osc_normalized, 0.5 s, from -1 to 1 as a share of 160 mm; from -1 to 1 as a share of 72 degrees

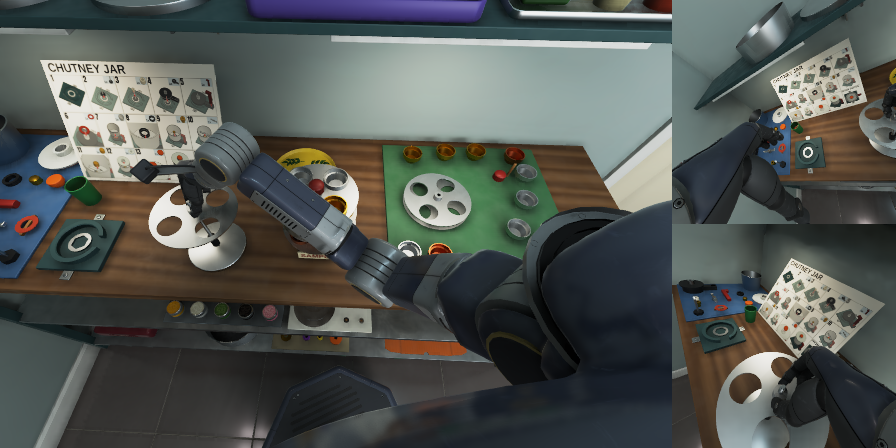R 541 107 167, -7 37 -93, 98 18 0, 7, tips 16 30 124, 16 60 126, 7 45 63, -10 43 56, -22 42 51. L 485 368 393, 0 0 -100, -100 0 0, 96, tips 15 12 123, 21 -106 124, 4 -106 125, -13 -107 122, -28 -104 102. Base. Head -22 57. Camera 99 -25 656, 50 -21 -84, -38 -92 0

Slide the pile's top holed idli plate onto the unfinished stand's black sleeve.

[-0.004, 0.000, -0.463, 0.000, 0.000, 0.000, 1.00, 0.000, 0.000, 0.000, 0.000, 0.000, 0.000, 0.000, 0.000, 0.000, 0.000, 0.000, 0.000, 0.000, 0.000, 0.000, 0.000, 0.000, 0.000, 0.000, 0.000, 0.000, -1.00, 0.000, 0.000, 0.000, 0.000, 0.000, 0.000, 0.000, 0.000, 0.000, 0.000, 0.000, 0.000, 0.000, 0.000, 0.000, 0.000, 0.000, 0.000, 0.000, 0.000]
